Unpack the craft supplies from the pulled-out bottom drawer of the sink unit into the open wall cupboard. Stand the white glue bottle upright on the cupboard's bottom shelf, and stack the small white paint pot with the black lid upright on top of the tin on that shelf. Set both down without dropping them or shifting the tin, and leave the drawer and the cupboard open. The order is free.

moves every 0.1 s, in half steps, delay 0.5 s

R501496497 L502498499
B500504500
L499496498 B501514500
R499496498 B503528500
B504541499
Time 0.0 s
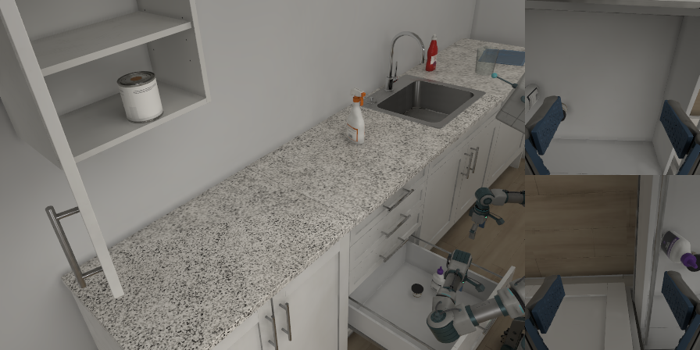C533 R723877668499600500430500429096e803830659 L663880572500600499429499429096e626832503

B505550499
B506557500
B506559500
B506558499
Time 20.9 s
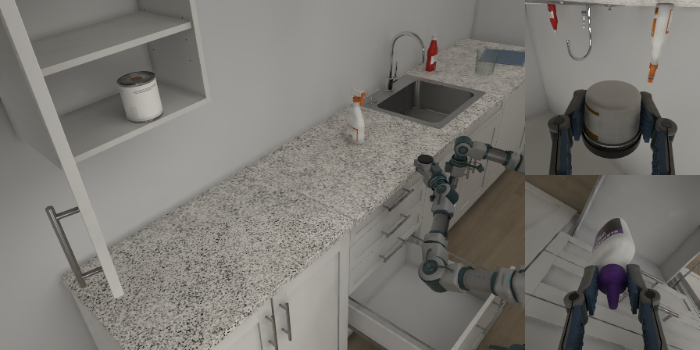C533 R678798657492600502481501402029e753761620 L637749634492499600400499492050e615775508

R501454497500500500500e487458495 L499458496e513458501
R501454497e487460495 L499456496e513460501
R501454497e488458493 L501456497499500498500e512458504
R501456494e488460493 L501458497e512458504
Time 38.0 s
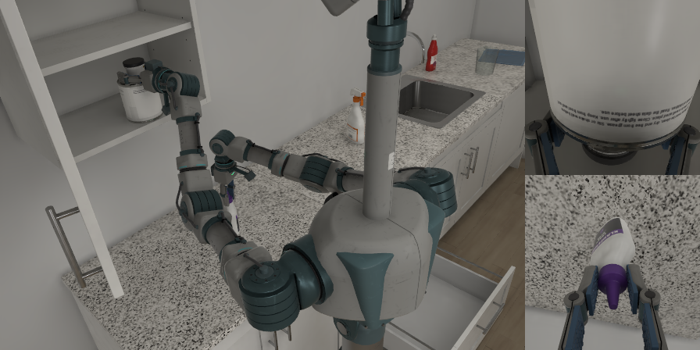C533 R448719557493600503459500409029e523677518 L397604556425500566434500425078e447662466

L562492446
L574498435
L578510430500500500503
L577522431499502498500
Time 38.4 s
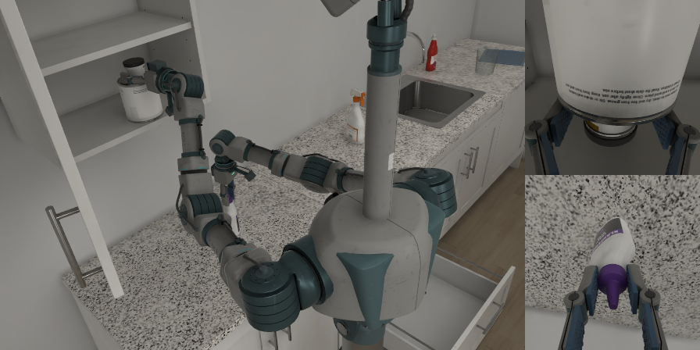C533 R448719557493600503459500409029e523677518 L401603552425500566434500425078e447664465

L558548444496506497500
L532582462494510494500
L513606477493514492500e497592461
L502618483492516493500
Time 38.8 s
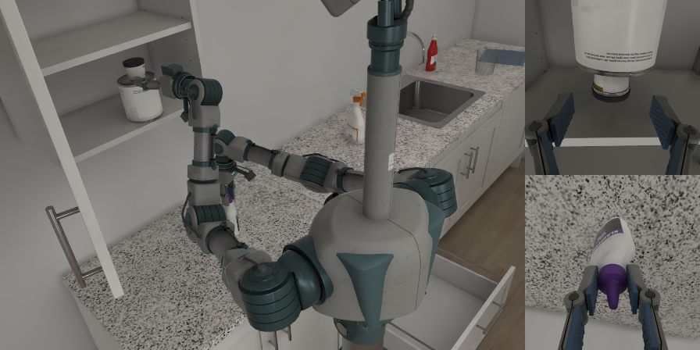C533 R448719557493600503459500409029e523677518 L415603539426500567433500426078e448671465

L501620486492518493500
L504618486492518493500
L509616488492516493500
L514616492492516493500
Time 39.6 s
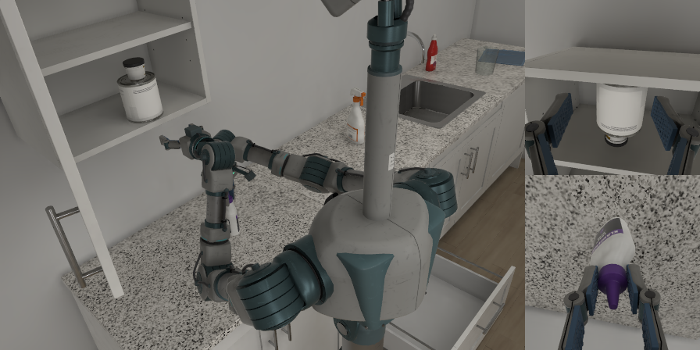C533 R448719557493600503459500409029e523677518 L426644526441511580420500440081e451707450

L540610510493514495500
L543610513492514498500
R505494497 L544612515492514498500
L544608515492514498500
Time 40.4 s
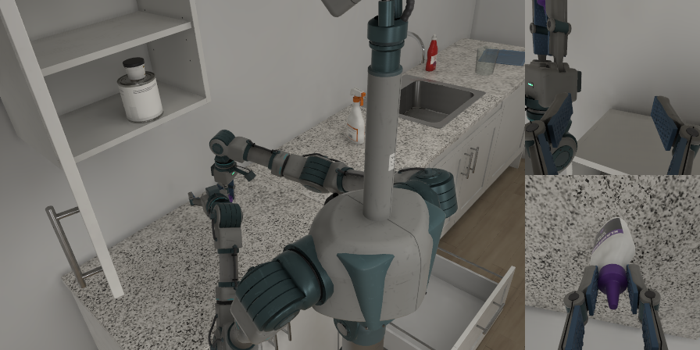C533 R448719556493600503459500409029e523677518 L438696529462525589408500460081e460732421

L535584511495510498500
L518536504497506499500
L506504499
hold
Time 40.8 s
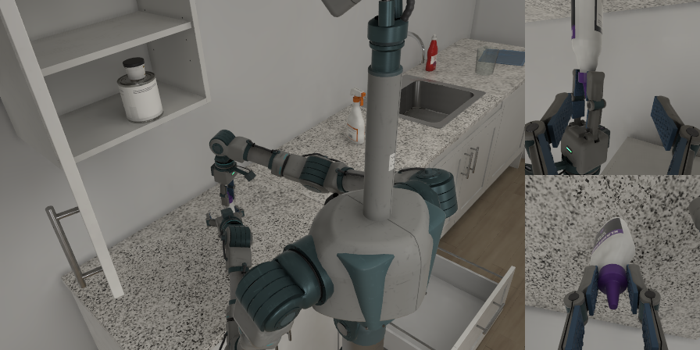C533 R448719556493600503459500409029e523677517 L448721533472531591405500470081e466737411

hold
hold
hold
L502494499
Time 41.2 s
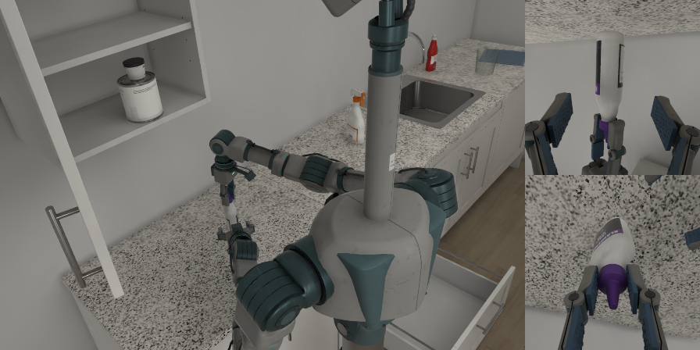C533 R448719556493600503459500409029e523677517 L454735535477534591403500476081e469739408

hold
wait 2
L493498538500500500496
L487498577
L487496593
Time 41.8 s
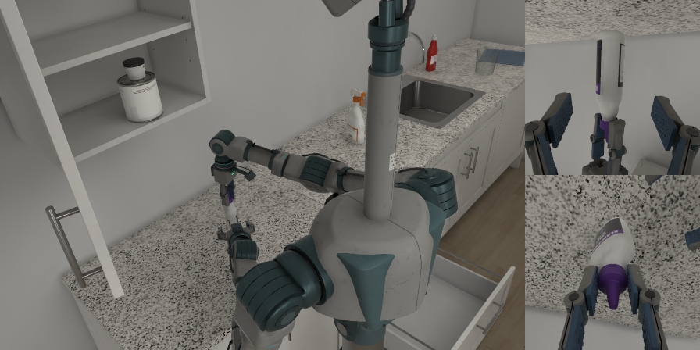C533 R448719556493600503459500409029e523677517 L454735535478534591403500476081e468739408

L488498588
L490496567
L494494540
L498494517
hold
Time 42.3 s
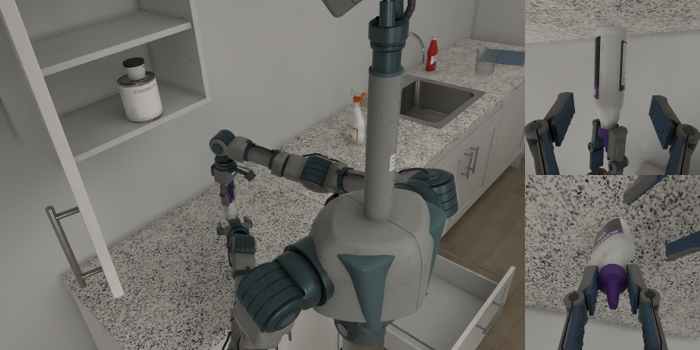C533 R448719556493600503459500409029e523677517 L452735543478534591403500476077e468736416

hold
L503496496500500500460
L503496496500500500460
L501496497500500500461
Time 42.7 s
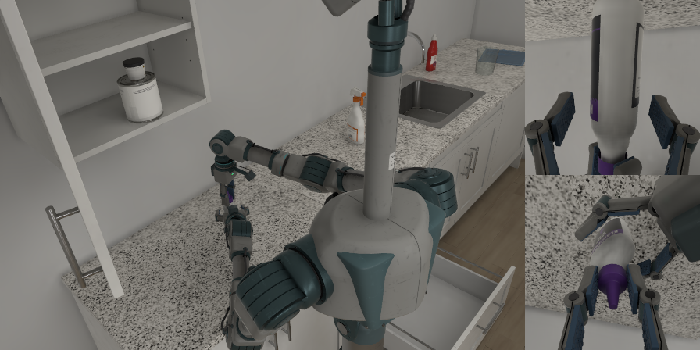C533 R448719557493600503459500409029e523677518 L449736559478534591403500476077e467731430

hold
hold
L504496498
hold
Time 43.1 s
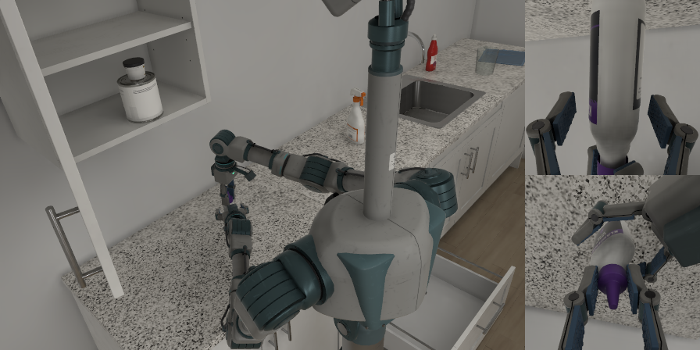C533 R448719557493600503459500409029e523677518 L449735559478534591403500476069e467730430

L504496498500500500494
hold
hold
hold
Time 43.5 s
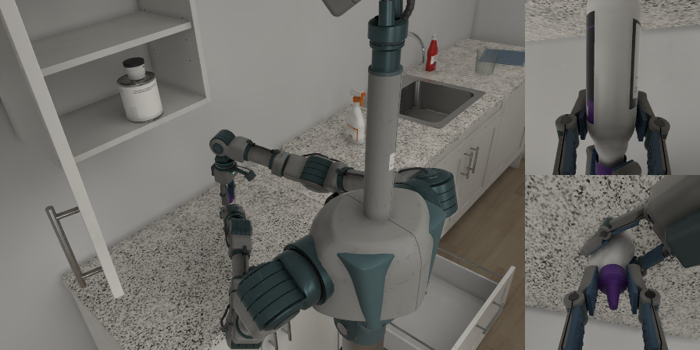C533 R448719557494600503459501409029e523677518 L449735559478534591403500476041e467730430

hold
R502496495500500500526
hold
L502496499501500502500
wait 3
R505480497
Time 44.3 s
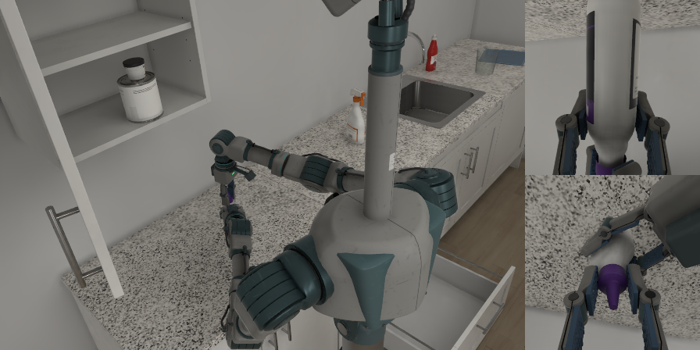C533 R448719556494600503459501409032e523676517 L449735559478535591403501476041e467730430

R505450497
R505428497
R508424498
R521434514 L489478488500496500500
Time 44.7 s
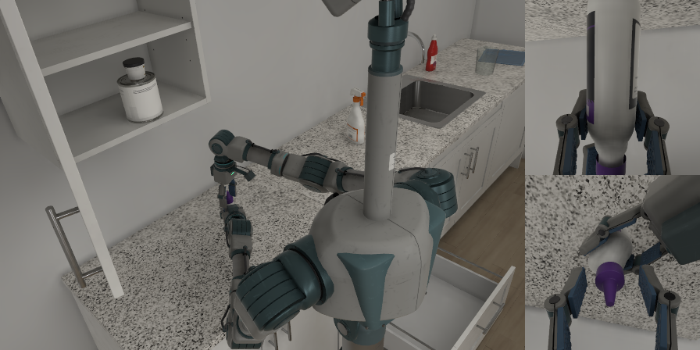C533 R448719556494600503459501409055e522676517 L449736559477534591403500476040e467730430

R545450542 L463450474500488500500e482496496
R563462562 L447430465500484500500
R568464568 L443422462500482500500
R555472552 L441418459500480500500
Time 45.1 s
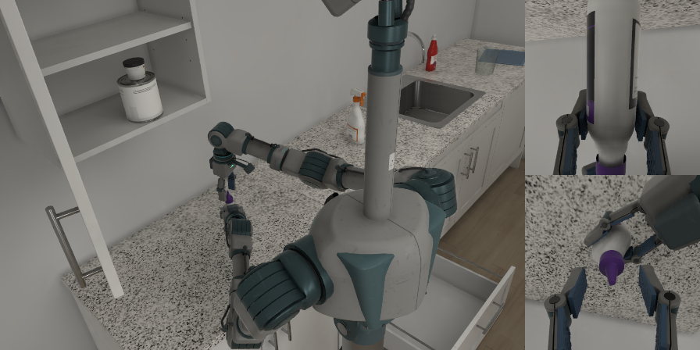C533 R448710557494600504459501409055e522672518 L449736559477534591403500476040e467730430

R529484521 L436410453501478502500
R509494500500500500500 L431402448501476502500
L431398448502476499500
R501498493500500500540 L438396452502476499500
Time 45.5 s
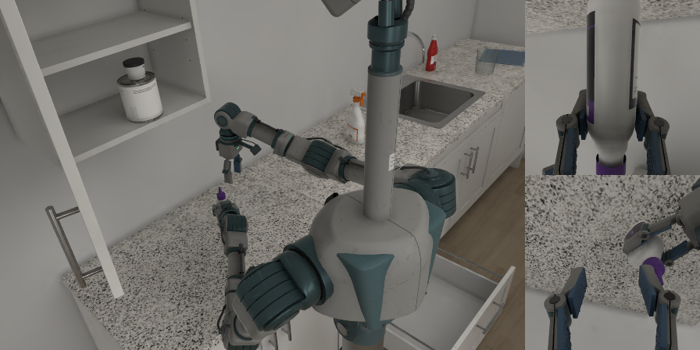C533 R456698565494600504459501409055e526667523 L442727555471534589405500469040e464730429

R502498495500500500540 L444392455500478500500
R503498494500500500540 L454386457500482500500
R504496495500500500531 L462382459501484502500
L467378461501484502500e463442545
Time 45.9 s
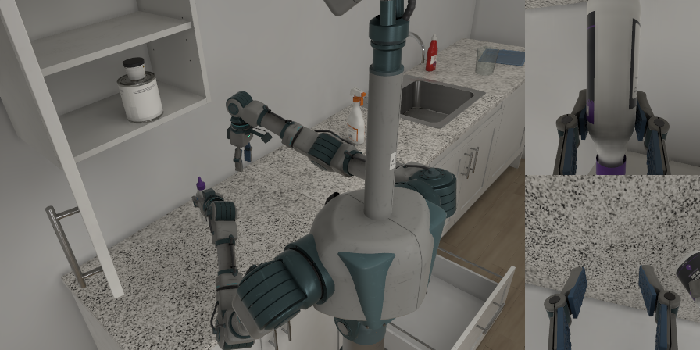C533 R463695573493600503459500409055e530664526 L428708545457534584411500455040e461728430

L470376462500484500500
L467378461500486500500
L470380462501486502500
L470378462501486502500
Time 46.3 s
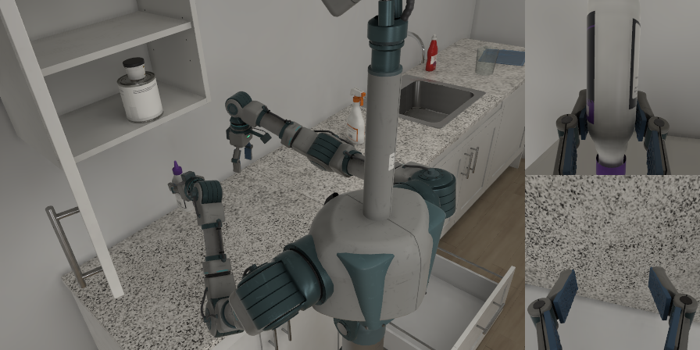C533 R463695573493600503459500409083e530664526 L415686536445535576419500441040e455722436

L471380463500486500500
L470380462500486500500
L472382461500486500500
L471384463501486502500
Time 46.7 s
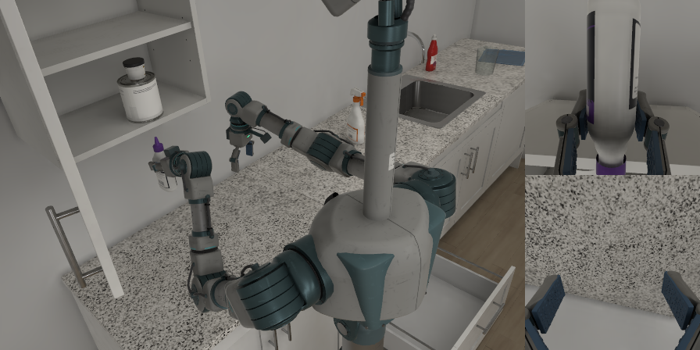C533 R463695573494600503459500409096e530664526 L408661528437535569426500433040e447708446

L468390470501486502500
L456412490501490502500
L438448520
R504498495 L425478543503498501500
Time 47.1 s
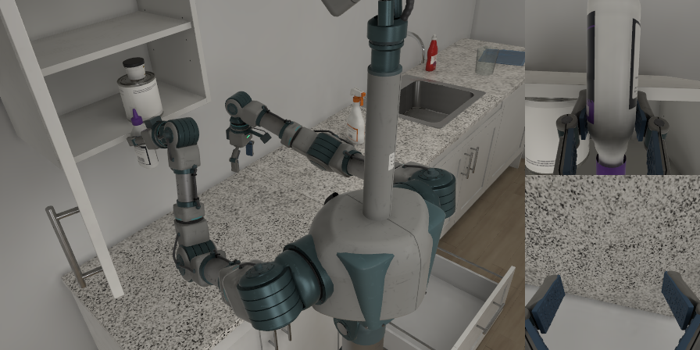C533 R463695573494600503459500409096e530664526 L400635520430535562434500425040e440689454

L422494553
L426498556
L431498553
L435496549
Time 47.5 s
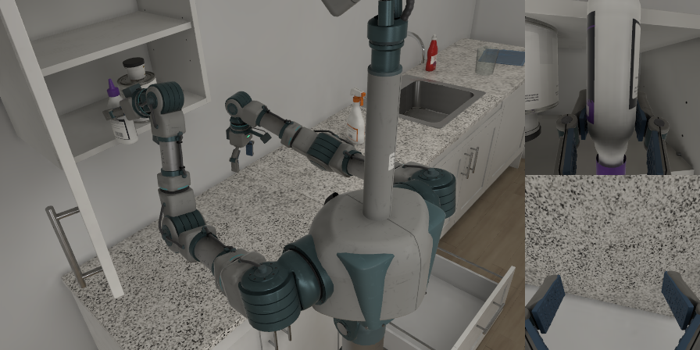C533 R463695573494600503459500409096e530664526 L392612514424535555441500419040e436668458

L442498545
L460504531
L484514513
L501520502
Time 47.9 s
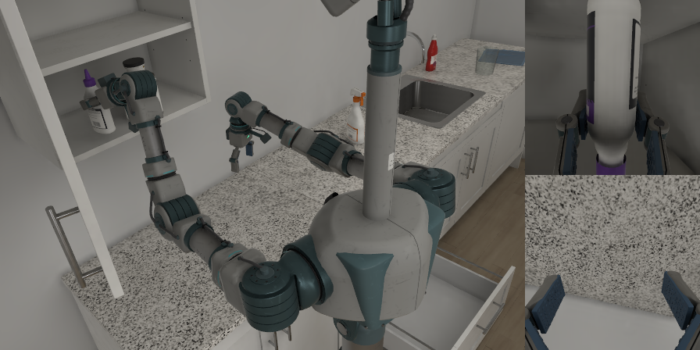C533 R463695573494600503459500409096e530664526 L374610526423535554442500418040e434658457

L506522499
L507512496
L505504497
hold
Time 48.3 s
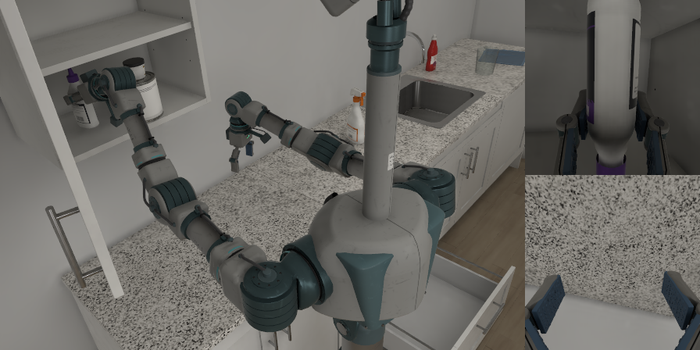C533 R463695573494600503459500409096e530664526 L360611535423535554442500418040e434646456

hold
hold
hold
L508496498
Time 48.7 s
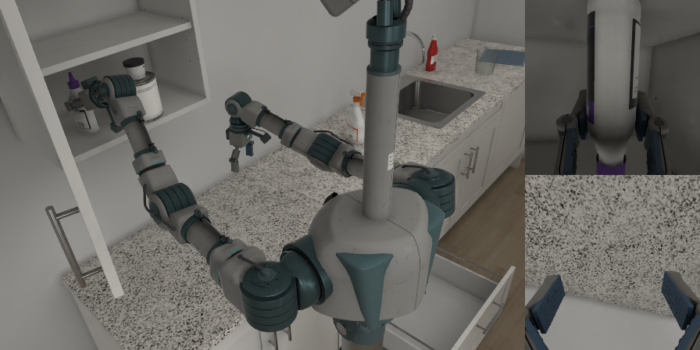C533 R463695573494600503459500409096e530664526 L360615536424534555442500419040e434651456

L510498497
hold
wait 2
L504502498
L504506498
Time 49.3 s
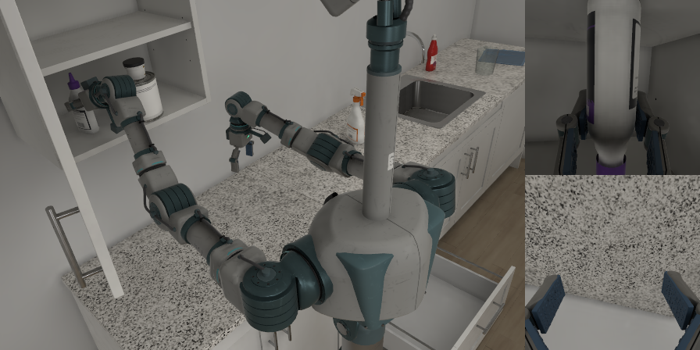C533 R463695573494600503459500409096e530664526 L360615536424534555442500419040e434651456

hold
L503506496
hold
hold
L501506497499500498532
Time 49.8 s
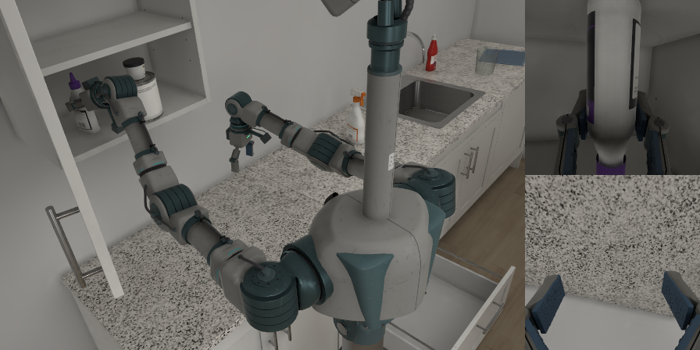C533 R463695573494600503459500409096e530664526 L360615536423534555442500419040e434652456

hold
L501504497
hold
hold
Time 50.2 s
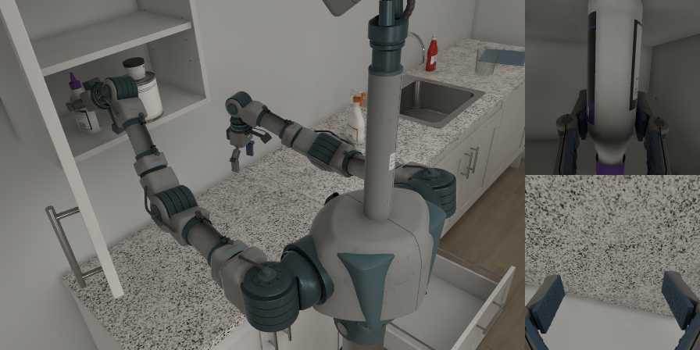C533 R463695573494600503459500409096e530664526 L361615536423533555442500419040e433652456

hold
L509496495
L528494480
L547490465
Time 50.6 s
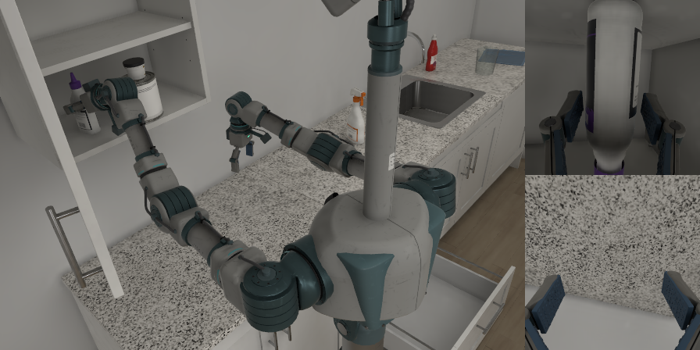C533 R463695573494600503459500409096e530664526 L360617536424534555442500419070e433653456

L558488460
L561486458
L564486454e498526496
L569484451e499520498
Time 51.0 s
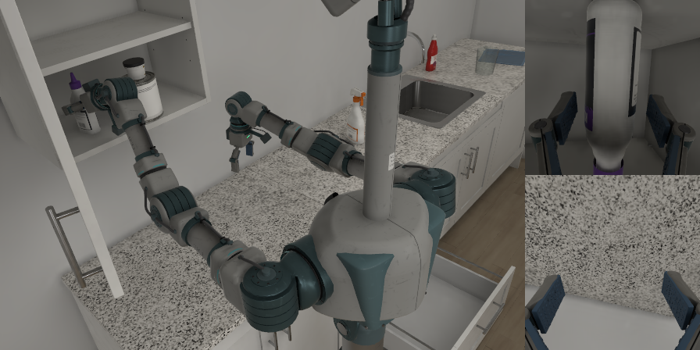C533 R463695573494600503459500409096e530664526 L361617535424534555442500419072e433653456

L571482450
L576482447498500501524
L576484447
L576484448
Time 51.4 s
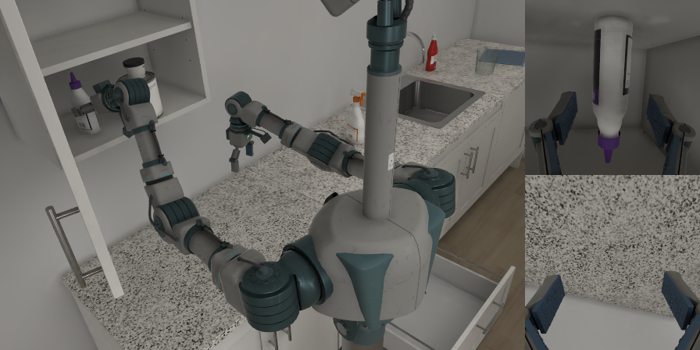C533 R463695573494600503459500409096e530664526 L372615527424534555442501419072e434662457

L571490450
L563496457
L540498474
L515496490
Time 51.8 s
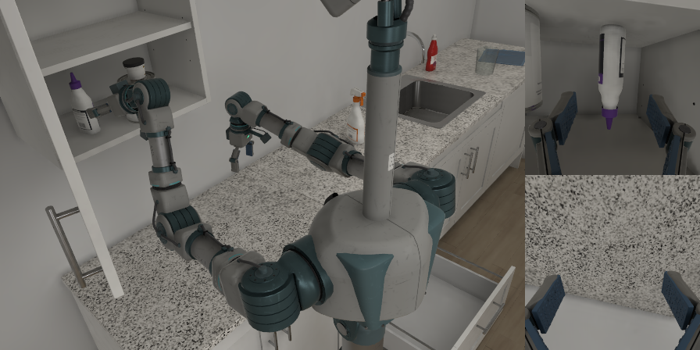C533 R463695573494600503459500409096e530664526 L387612517424533555441500419075e434667456

hold
hold
hold
hold
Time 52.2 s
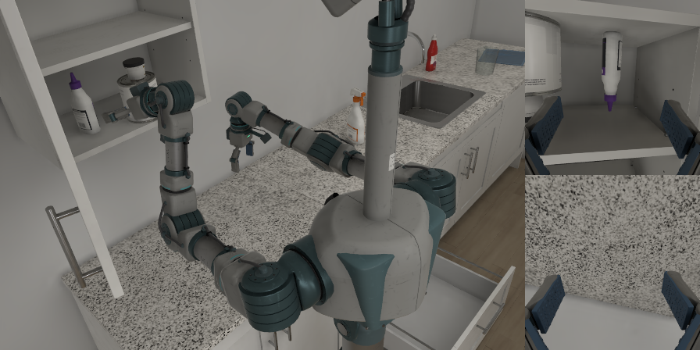C533 R463695573494600503459500409096e530664526 L402610506423533555441500419096e436669458

L503496496
hold
L501496497
hold
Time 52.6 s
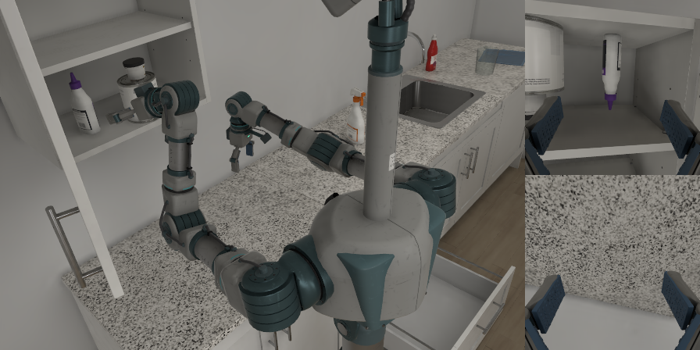C533 R463695573494600503459500409096e530664526 L403610505423534555442500419096e436669458

hold
hold
hold
hold
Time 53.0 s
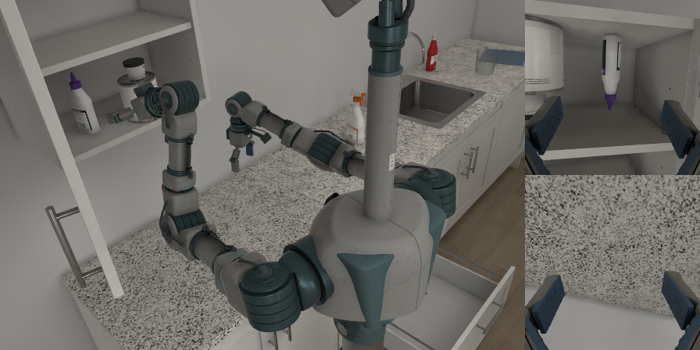C533 R463695573494600503459500409096e530664526 L403610505423534555442500419096e436668458

hold
hold
hold
hold
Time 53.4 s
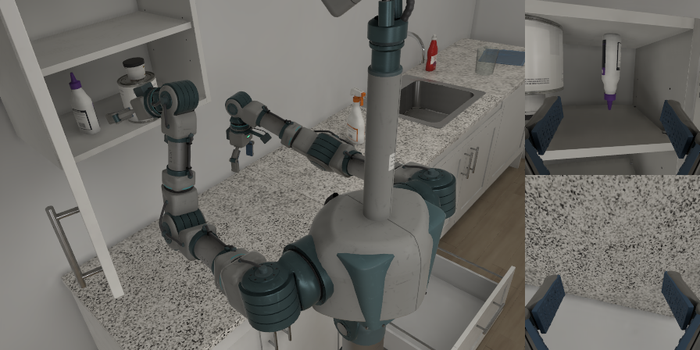C533 R463695573494600503459500409096e530664526 L403610505423534555442500419096e436668458

done
